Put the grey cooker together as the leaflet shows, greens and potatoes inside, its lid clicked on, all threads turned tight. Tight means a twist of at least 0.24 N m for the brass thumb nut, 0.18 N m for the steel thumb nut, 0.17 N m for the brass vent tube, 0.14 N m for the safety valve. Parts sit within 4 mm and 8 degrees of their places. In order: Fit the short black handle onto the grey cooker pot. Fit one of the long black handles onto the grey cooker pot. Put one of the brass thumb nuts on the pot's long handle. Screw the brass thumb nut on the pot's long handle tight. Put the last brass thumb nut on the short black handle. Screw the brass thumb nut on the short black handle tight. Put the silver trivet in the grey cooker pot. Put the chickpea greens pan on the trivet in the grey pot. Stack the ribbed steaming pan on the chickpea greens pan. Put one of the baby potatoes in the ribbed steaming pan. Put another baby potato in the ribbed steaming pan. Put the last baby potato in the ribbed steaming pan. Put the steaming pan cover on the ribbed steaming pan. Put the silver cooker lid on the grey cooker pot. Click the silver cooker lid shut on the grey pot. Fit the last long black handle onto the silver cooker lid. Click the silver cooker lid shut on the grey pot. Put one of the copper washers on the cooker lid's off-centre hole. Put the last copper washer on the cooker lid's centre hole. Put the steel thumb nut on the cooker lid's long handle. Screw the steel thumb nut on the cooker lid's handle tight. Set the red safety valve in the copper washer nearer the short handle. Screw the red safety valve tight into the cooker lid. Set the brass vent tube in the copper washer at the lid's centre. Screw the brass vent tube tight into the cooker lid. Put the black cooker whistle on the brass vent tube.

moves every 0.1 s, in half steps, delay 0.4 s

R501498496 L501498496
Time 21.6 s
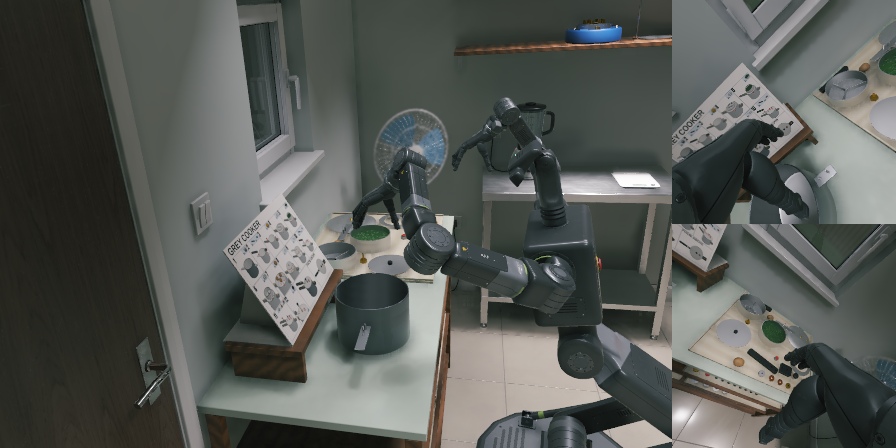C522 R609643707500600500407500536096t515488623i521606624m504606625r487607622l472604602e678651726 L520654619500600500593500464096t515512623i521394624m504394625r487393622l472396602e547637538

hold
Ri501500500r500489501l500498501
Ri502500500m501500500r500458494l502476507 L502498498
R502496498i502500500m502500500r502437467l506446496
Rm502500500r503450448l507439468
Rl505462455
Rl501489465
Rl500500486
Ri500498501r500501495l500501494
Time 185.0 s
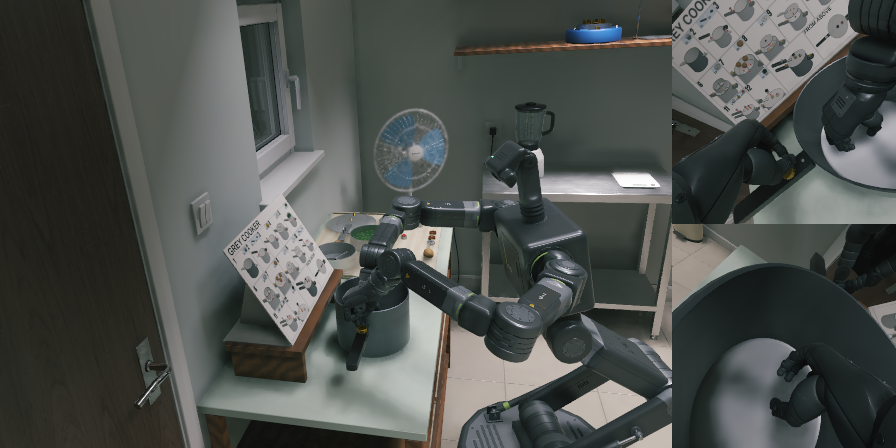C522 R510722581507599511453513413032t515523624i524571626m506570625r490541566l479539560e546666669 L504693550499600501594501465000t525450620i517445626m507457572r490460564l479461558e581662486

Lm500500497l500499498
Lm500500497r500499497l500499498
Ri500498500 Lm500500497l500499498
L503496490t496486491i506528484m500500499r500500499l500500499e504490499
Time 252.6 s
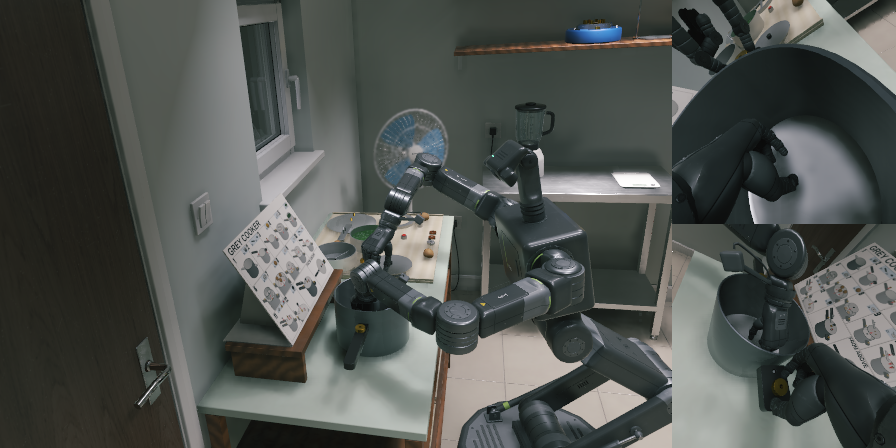C522 R521694622499600500426500432018t515524624i516570625m506543573r490540565l478540559e568642711 L511722590500599485509485402019t515477625i515430626m506457575r490460566l478461560e558676513

Li498489501
hold
Li498488501
hold
Li499488501
Ri499502500
Rt500504500i499497500
R498502500
Rt500504500
Rt500503500i500496500
R498502498
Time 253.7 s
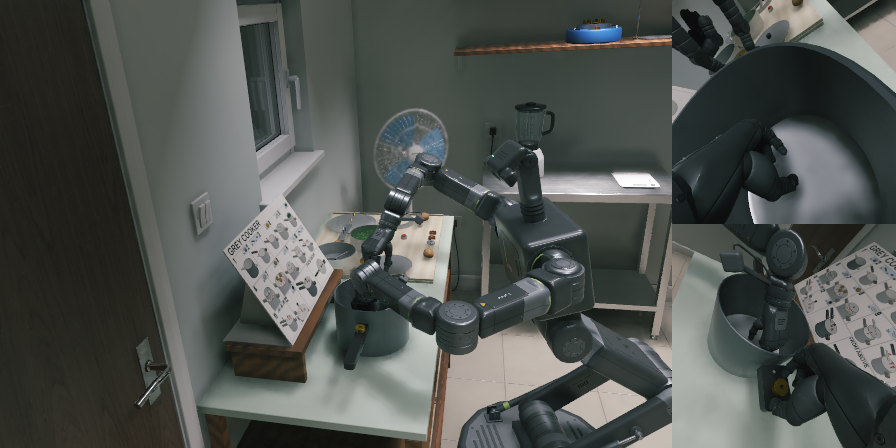C522 R521694622500600500426500433018t515524624i515571625m506543575r490541566l479539560e568643711 L511723590500599485509485402019t515477625i515430625m506457575r490460566l478461560e558676513

Ri501498500
Rt501512497i502488497m500500498r500500498l500500498
Rt502523492i503479492m500500497r500500497 Li498489502
Rt503526490i504475490m500500497l500500497
Rm500500497r500500497
R498500498500522500500t503526490m500500497r500500497l501501498
R498500498500558498500t503525491m500500497r500500497l501501498
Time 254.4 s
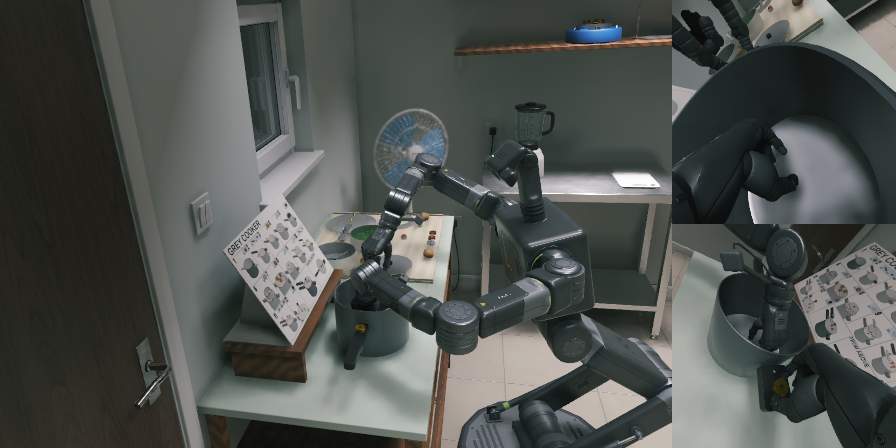C522 R520695622500600500426500433010t515529624i516566625m506543574r490541566l479539559e568643711 L511723590500599485509485402019t515477625i515429625m506457575r490460566l478461560e558676513

R498500498500584498500t503524491i502476491m500500497r500500497l501501498e492450453
R496502497502602500500t504520493i501480493m500500497r500500497l500500498
R496502497502614500500t504519494i502482494m500500497l500500498e477442404
R494500499502620500500t502515495i502486496m500500497r500501497l500500498 Li499488502
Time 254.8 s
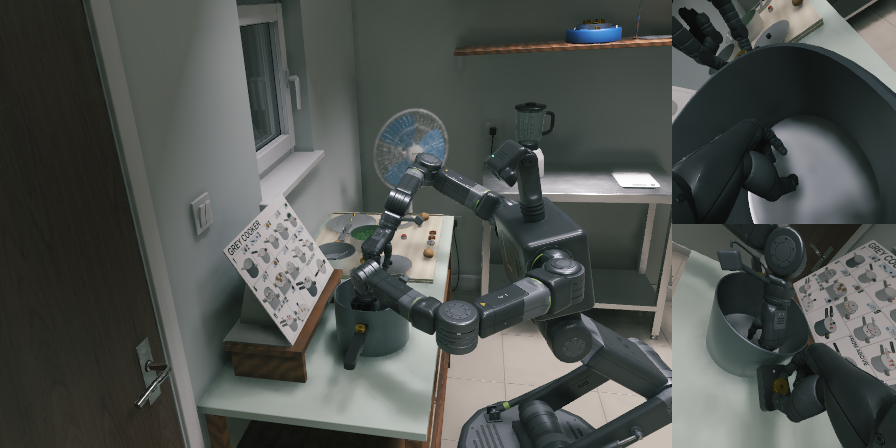C522 R520695622500600500423500437007t515531624i517564625m506543570r490540562l479540556e568642710 L511723590500599485509485402019t515477625i515430625m506457575r490460566l478461560e558676513

R494500499502620500500t502511497i501490498m500500497l500500498e475460384
R494502501502622500500t502512496i501490497m500501498l500501498
R496502501500622500500t503514496r499501499 Li499489502
R496502501500622500500t502511497i501494498m500502499l500501499e479506404
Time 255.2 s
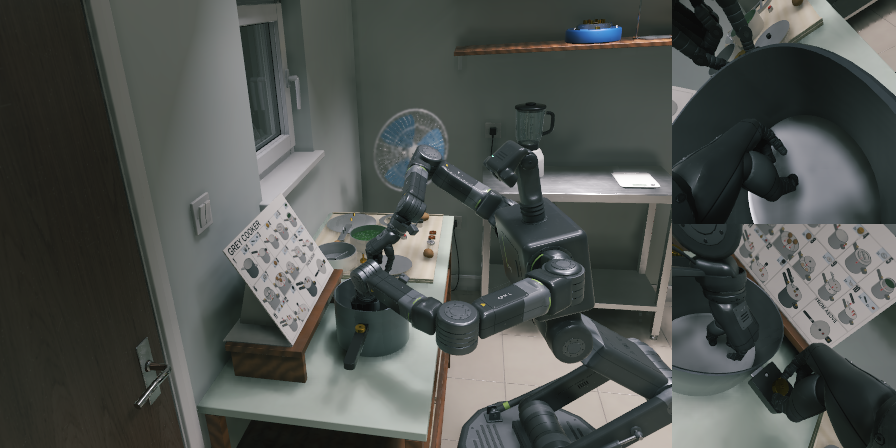C522 R521695622500600500400500500008t515531624i515564625m507543566r491540559l479540554e565631697 L511722590500599485509485402019t515477625i515430625m506457575r490460566l478461560e558676513

R496500501502614498500t502510498m500501500
R496500501502576498500t500503500i500498500m500499500r501500500
R496498501500530498500t500499500i500501500l500499500 Li499490501
R496498501498488498500t501499500
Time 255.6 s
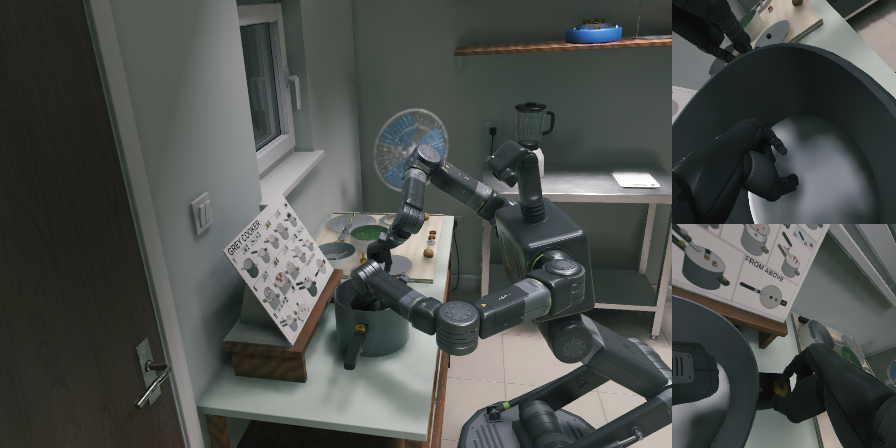C522 R520695622499600499434500575010t515529624i515563625m507544563r490542557l479541551e560627675 L511722589500599485509485402019t515477625i515429626m506457575r490460566l478461560e558676513

R498500502498460498500t501499500i500502500
R498500500498428500500t501498500i500502500e514484546
R498500500500404500500t501498499i500502500
R500500500500392500500t500498499
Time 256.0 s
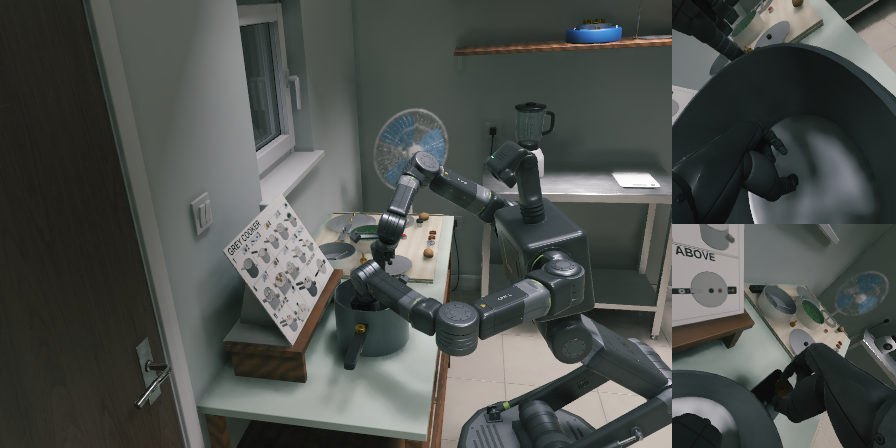C522 R520694622500600501482499598012t513527625i515564625m507544563r491542556l478542551e558629664 L511722589500599485509485402019t515477625i515429626m506457575r490460566l478461560e558676513

R500502500500390500500t500498500i500501500m500500502r499499502l501500501e521506596
R500500500498388500500i500502500m500500504r499500503
R500500500498388500500m500500506r499499503l501499505e526530606
R500500500498388500500i500502500m500500506l500499504
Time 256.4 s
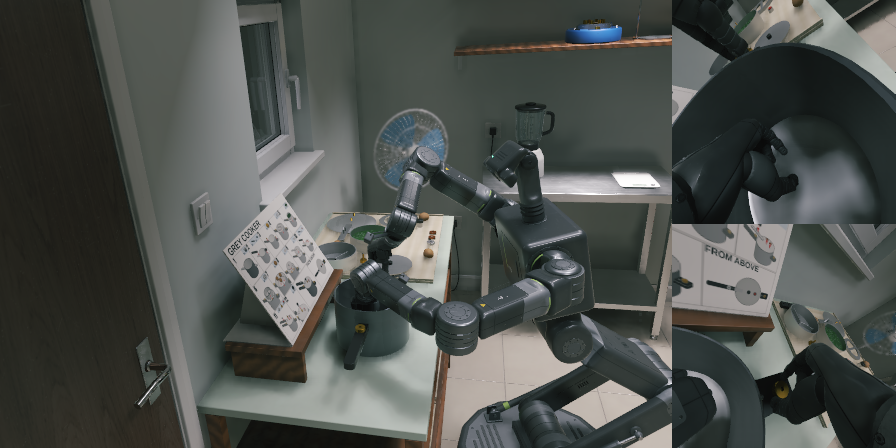C522 R520694622500600500440500580015t515525624i515566625m507544563r491542556l478541551e560626673 L511722590500599485509485402019t515477625i515429626m506457575r490460566l478461560e558676513

R500500498500390500500t501503500i500499501m500500507r500499507l500499507
R498502500500396500500t501506500i500497501e518554573
R496500499498404498500
R496500499496432497500t500501500
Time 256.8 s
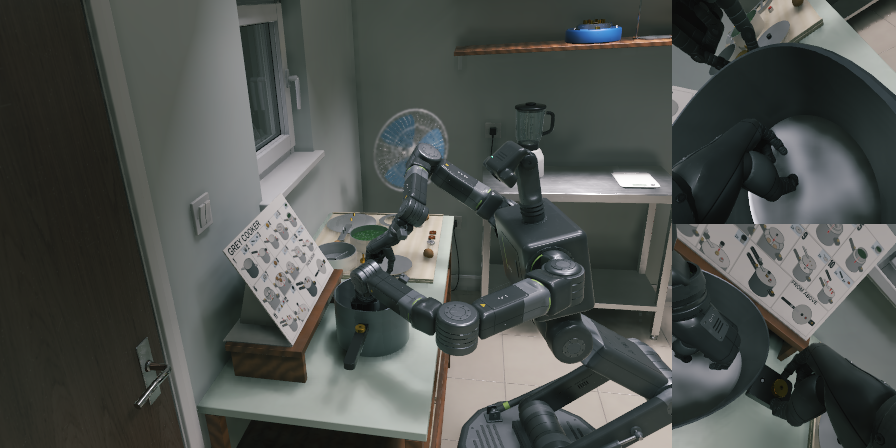C522 R520694622500600500401500514018t515523624i515568625m507543567r490541559l479540553e564630693 L511722590500599485509485402019t515477625i515430626m506457575r490460566l478461560e558676513

R496502499t500508498i501490497m500500499r500500499l500500499
R498504498498516500500t501517495i502481494m500500497r500500497l500500497
R498504498500558500500t502523492i504476491l501500497
R498502498500586498500t503524491i504475490m500500497r500500497e492448453 Li498489501
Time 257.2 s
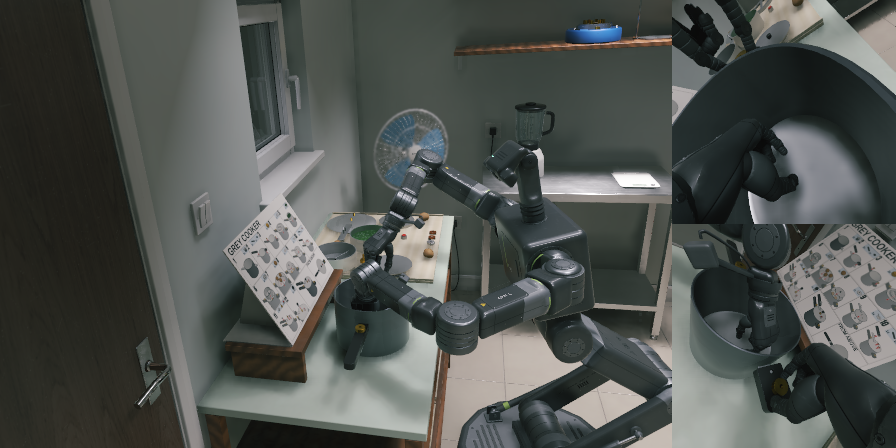C522 R521694622500600501418500443013t515528624i515567626m507543574r490540566l479539560e568640709 L511722590500599485509485402019t515477625i515430626m506457575r490460566l478461560e558676513

R498502498500604498500t504523492i504477491m500500497r500500497l501501498
R498502498502616500500t505522493i504478492m500500497l501500498e477438402
R496502497502622500500t505520493i504480493m500500497r500500497l500500498
R496502497502624500500t504515495i502485495m500500497l500500498e472462381
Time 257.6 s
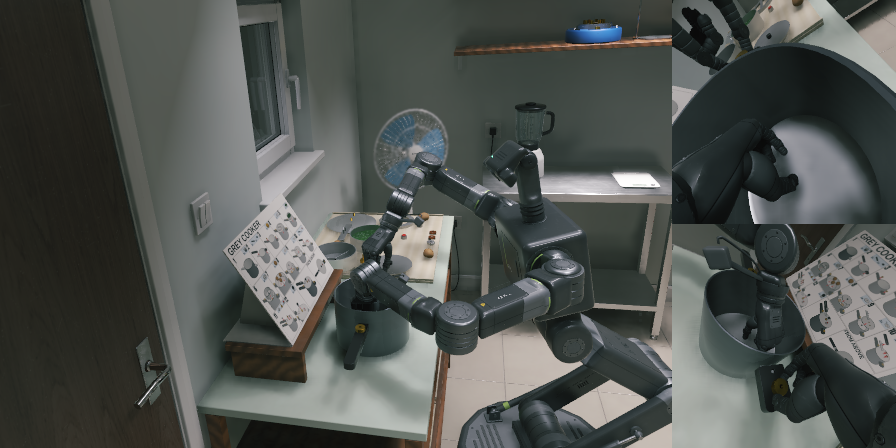C522 R520695622500600500416500446008t514530624i515564625m507543571r490540563l479539557e568640709 L511722590500599485509485402019t515477625i515430625m506457575r490460566l478461560e558676513

R496502497502624500500t504507498i500494498m500500497r500501497l500500498
R494502499502622500500t505509498i500493498m500500497l500501498e476492392
R496502499502622498500t505510498m500500497r500501498l500501498
R496502499502616498500t504510498i501494499m500501499l500500499e482512413 Li499489502
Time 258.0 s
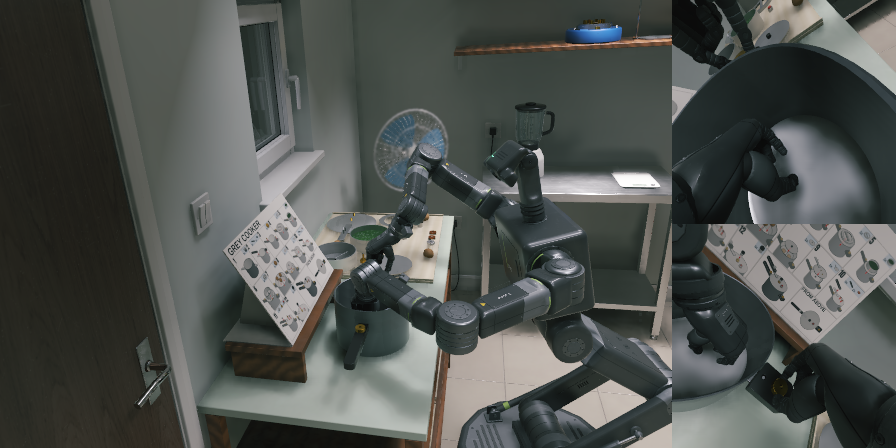C522 R520695622500600499402500520008t513530624i516563625m507543568r490540560l479540555e564629692 L511723590500599485509485402019t515477625i515430625m506457575r490460566l478461560e558676513

R496500499502576500500t501504499i500498499m500500501r500500501l500499500
Rt500499500i500501500l500499501 Li499490502
R495500503500490500500i500501500
R496498501500462500500t501498500i500501500
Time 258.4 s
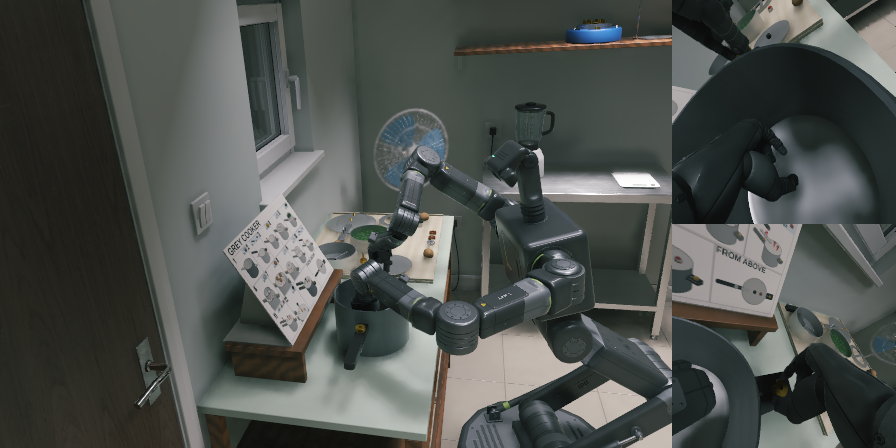C522 R521695622500600499451501587010t513528624i515563625m507544564r490541558l479541552e559627671 L511723590500599485509485402019t515477625i515429625m506457575r490460566l478461560e558676513

R496500501500430500500t501498500i500502500
R498500500500404500500t500497500i500502500
R500500500500392500500t500498500i500502500e521492584 Li499490501
R500500500500390500500m500500501l501500501
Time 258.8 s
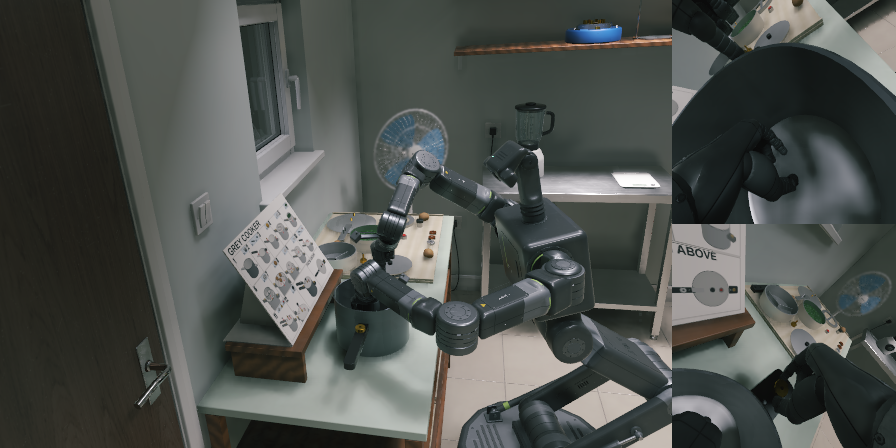C522 R520695622500600500478500598012t513527624i515565625m507544565r490541558l478540553e558628665 L511722590500599485509485402019t515477625i515429625m506457575r490460566l478461560e558676513

R500500500500388500500t501499500i500502500m500500505r500500502l501500502
R500500498500388500500i500502500m499500506r500500504l500500502e524532608
R500500500498388500500t501500500m499500506
R500500500498388498500t501500500i500501500m500500502r499500504l500500502e528548595 Li499490502
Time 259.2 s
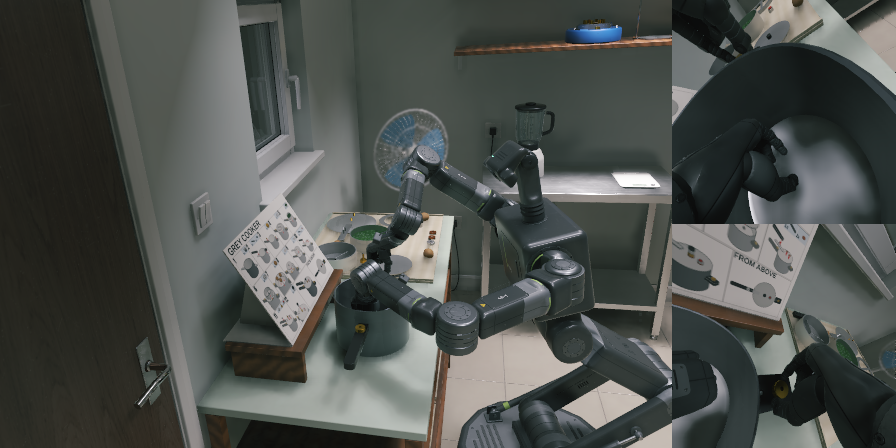C522 R520695622500600500426500567016t513524624i515567625m507544565r490541558l478540553e561626678 L511722590500599485509485402019t515477625i515429625m506457575r490460566l478461560e558676513

R498502500498396498500m500500502r500500502
R496500497498404500500m500500502r500500502l500500502
R496500499498432500500r500500502l500500502
R496500499498470500500m500501502
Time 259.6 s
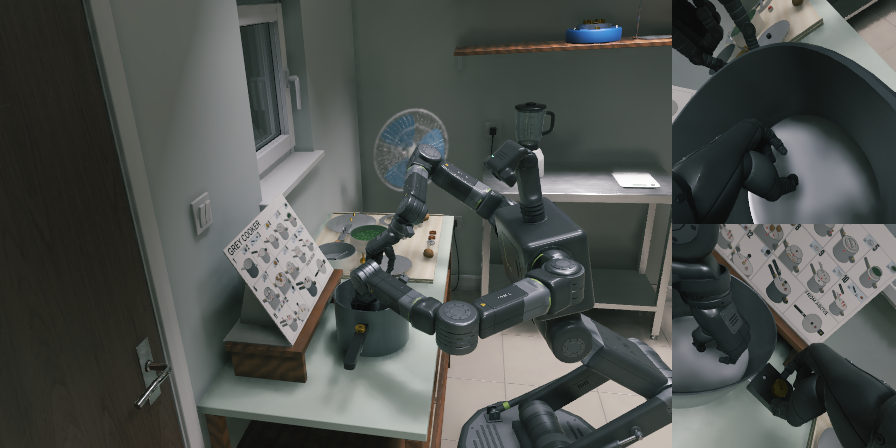C522 R520694622500600500400500494018t514523624i515569625m506543571r490541562l478540555e565632698 L511723590500599485509485402019t515477625i515430625m506457575r490460566l478461560e558676513

Rr500499501l500500502
hold
Rl501500501
hold
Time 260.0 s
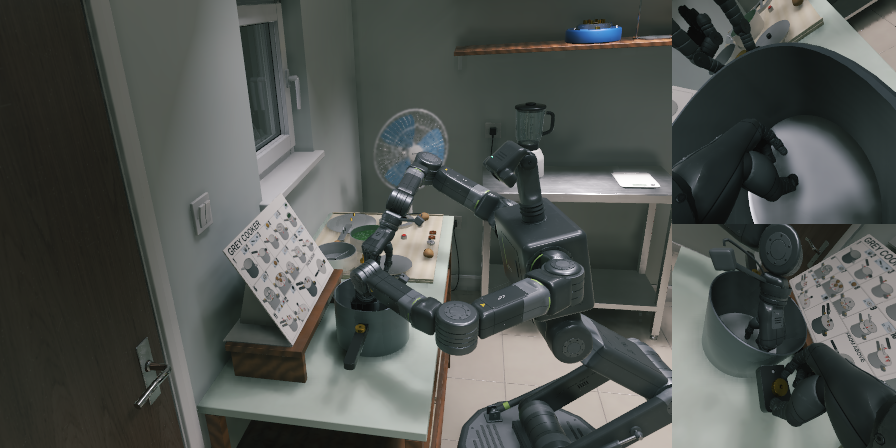C522 R520694622500600501424500435018t515523624i515570625m506543573r490541565l478539557e568642710 L511723590500599485509485402019t515477625i515430625m506457575r490460566l478461560e558676513

Li499489502
R498500498500500500500
Li498489502
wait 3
R498502500i500501500 Li499488501
R498504500t501504500i500497500
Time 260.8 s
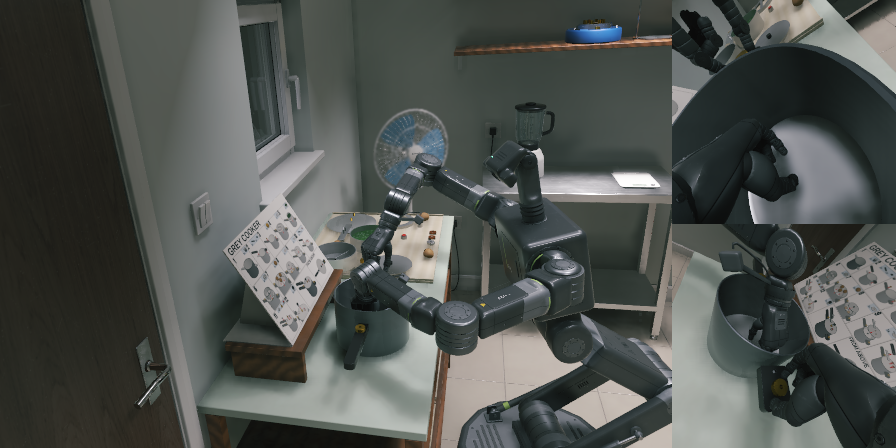C522 R520694622500600500426500433019t515523624i515570625m506544574r490540566l479539559e568643711 L511722590500599485509485402019t515477625i515430626m506457575r490460566l478461560e558676513

hold
R498502498t500504500
Rt500503500i500496500
hold
Rt500499500i500499500
Rt501510498i501491498m500500499r500500499l500500499
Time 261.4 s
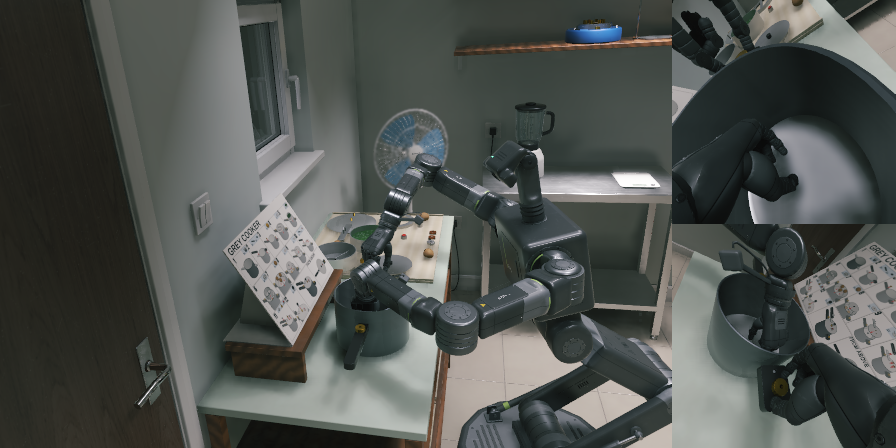C522 R520695622500600500426500433015t515526624i515569625m506544574r490540566l479539559e568643711 L511722590500599485509485402019t515477625i515430625m506457575r490460566l478461560e558676513

Rt502520494i503481494m500500497r500500497l500500497
R498502500500506498500t503527490i504474490
R498502498500536498500m500500497r500500497l501500497
R498502498502570500500m500500497r500500497l501501498e497454465
R498502500502592500500t502520494i503481494m500500497l501501498
R496502499502608500500t503518494i503483494m500500497r500500497l500500498e481442421
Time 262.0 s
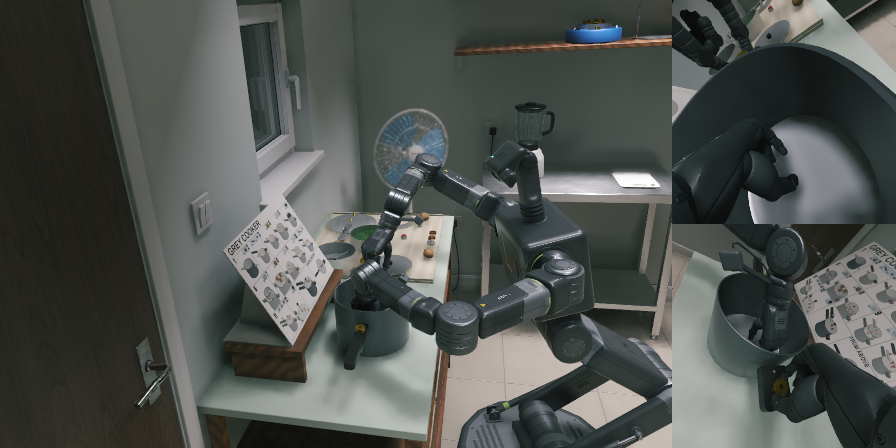C522 R520695622500600500426500433009t516530624i516564625m506544572r490540564l479540557e568643711 L511722590500599485509485402019t515477625i515430625m506457575r490460566l478461560e558676513

R496502499502616500500t503517495i503484495m500500497l500500498
R496502499502622500500t502515496i502487496m500500497r500501497l500500498e473452385
R494502501502620500500t503514496i502488496m500500497l500501498
R496502501502622498500t505513496i501490497m500500497e477482388
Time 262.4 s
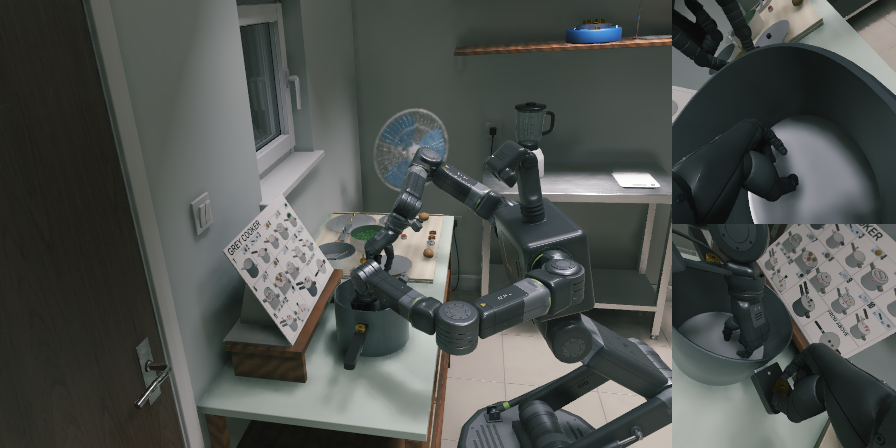C522 R521695622500600500403500477008t514530624i515564625m507544568r490540561l479540555e567636705 L511722590500599485509485402019t515477625i515429625m506457575r490460566l478461560e558676513

R496502501502622498500t505511497i500493498m500501498r499501499l500501499
R496502501502622500500t507514496i501491497l500501499
R496500501502600500500t504508499i500495499r500501500e483514429
R496500501500558500500t502501500i501500500m500499501r501500500l500499500
